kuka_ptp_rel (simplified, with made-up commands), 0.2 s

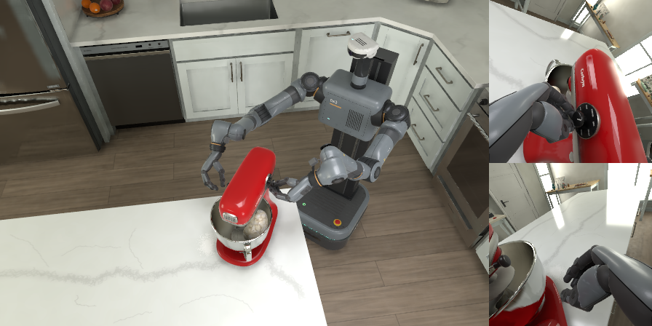R joints 61 38 -16 70 49 -73 70, 797 -226 1079, 26 69 -68, 85 -49 -17, 11, tips 17 33 124, 25 61 125, 6 61 125, -14 61 121. L joints 72 13 -2 72 49 -84 87, 740 -6 1186, 0 -95 -31, -86 -16 49, 0, tips 15 -47 120, 25 -61 124, 6 -53 126, -13 -51 121. Torso joints 572. Base. Camera 1444 398 2255, -52 -39 -76, -58 81 -2

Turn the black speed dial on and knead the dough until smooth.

R: PTP_REL {A1 -0.10, A2 0.07, A3 0.06, A4 0.33, A5 -0.04, A6 -0.12, A7 0.14}
R: GRIP(11.7)
L: PTP_REL {A1 -0.56, A2 -0.06, A3 0.03, A4 0.95, A5 -0.12, A6 -0.25, A7 0.24}
L: SET_thumb({thumb_x -0.3, thumb_y 4.5, thumb_z 2.7})
L: SET_index({index_x 0.2, index_y -3.0, index_z 1.1})
L: SET_middle({middle_x 0.0, middle_y -1.2, middle_z 0.8})
